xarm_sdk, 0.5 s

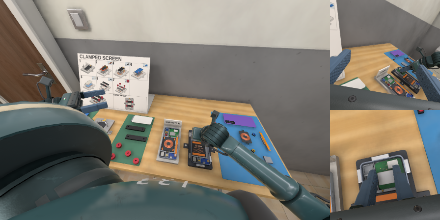R 470 78 38, 52 23 -82, 40 -92 0, 27. L 258 431 250, 87 -49 -7, -48 -86 17, 110. Base. Camera 98 46 513, 61 40 -68, 55 -84 0
right.set_servo_cartesian([469.6, 77.9, 38.3, -179.7, -35.1, 23.5])
right.set_gripper_position(206)
left.set_servo_cartesian([258.4, 430.7, 249.7, 112.6, -79.6, 38.2])
left.set_gripper_position(850)
base.move(0.0, 0.0, 0.0)

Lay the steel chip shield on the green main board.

right.set_servo_cartesian([469.4, 76.8, 30.8, -179.7, -35.1, 24.7])
right.set_gripper_position(237)
base.move(0.0, -0.1, 0.0)
